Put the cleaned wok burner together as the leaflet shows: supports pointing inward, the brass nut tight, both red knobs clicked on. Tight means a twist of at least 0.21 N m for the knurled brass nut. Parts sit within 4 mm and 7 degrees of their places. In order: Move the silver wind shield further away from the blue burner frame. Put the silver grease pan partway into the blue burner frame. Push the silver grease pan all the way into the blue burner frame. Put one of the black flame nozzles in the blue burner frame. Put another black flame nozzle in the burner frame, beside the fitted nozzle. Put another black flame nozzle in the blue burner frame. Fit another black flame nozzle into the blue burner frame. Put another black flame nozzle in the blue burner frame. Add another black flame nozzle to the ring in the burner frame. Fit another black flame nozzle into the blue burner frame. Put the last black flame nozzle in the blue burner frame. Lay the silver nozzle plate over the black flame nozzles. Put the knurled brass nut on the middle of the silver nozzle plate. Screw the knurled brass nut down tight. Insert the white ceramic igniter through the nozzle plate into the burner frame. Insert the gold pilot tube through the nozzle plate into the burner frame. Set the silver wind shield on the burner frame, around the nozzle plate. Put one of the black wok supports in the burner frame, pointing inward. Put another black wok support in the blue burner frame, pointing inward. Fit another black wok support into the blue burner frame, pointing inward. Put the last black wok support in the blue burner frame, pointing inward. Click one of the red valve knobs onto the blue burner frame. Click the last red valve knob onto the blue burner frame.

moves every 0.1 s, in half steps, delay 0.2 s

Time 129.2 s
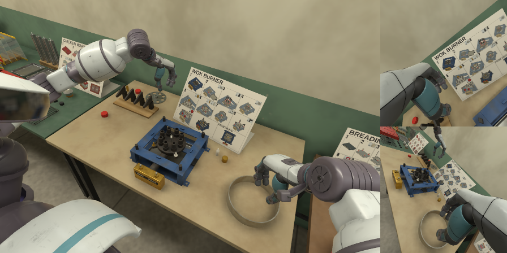C542 R568627329500600500487500599036t521530653i533587655m509586654e565574191 L480630470500600499439499421042t521474653i534411654m509411654e361618427

L467564589503490499500
L470570584503490499500
L470576579503490499500
L473578578502490501500e497518494
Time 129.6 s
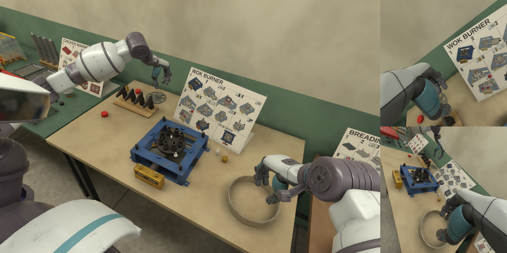C542 R568627329500600500487500599036t521530653i533587655m509586654e565574191 L473639489500600499444499417042t521474653i534411654m509411654e358621426

L472578576502490501500
L474576576503490499500
L474580576503492499500
L474578576503492499500
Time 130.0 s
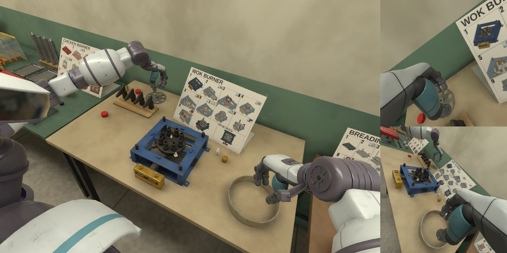C542 R568627329500600500488500599036t521530653i533587655m509586654e565574191 L467654505500600499450499413042t521474653i534411654m509411654e358624425

L477570567503492499500
L481562553503492499500
L488548536
L493536521
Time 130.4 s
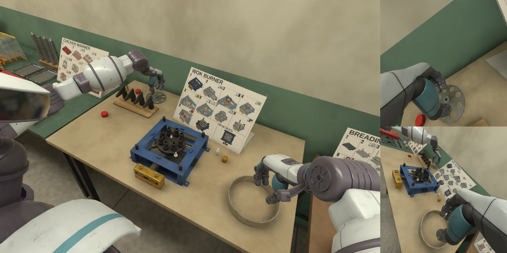C542 R568627329500600500488500599036t521530653i533587655m509586654e565574191 L462669519500600499455499411042t521474653i534411654m509411654e362629425

L498520508
hold
L500502500
hold
